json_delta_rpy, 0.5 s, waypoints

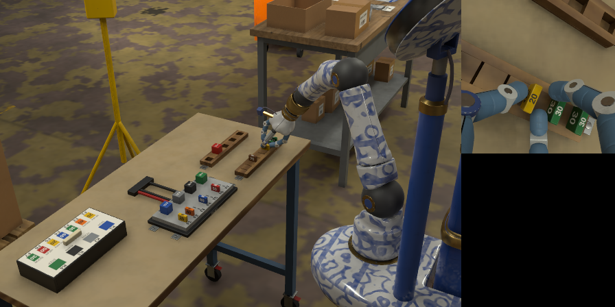R 551 -265 46, 56 0 -83, -1 -100 0, 24, tips 0 -20 146, 17 10 147, -17 11 146. Base. Camera -268 1288 1023, 46 -73 -50, -86 -51 -3

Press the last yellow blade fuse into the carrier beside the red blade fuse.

{"arm": {"position": {"x": 0.0, "y": -0.4, "z": -10.4}, "rotation": {"roll": -0.1, "pitch": 0.0, "yaw": 0.0}, "grip": 0.06, "thumb": {"thumb_x": 0.0, "thumb_y": 7.2, "thumb_z": 0.0}, "index": {"index_x": -7.8, "index_y": -5.2, "index_z": 0.1}, "middle": {"middle_x": 6.8, "middle_y": -4.2, "middle_z": -0.1}}}
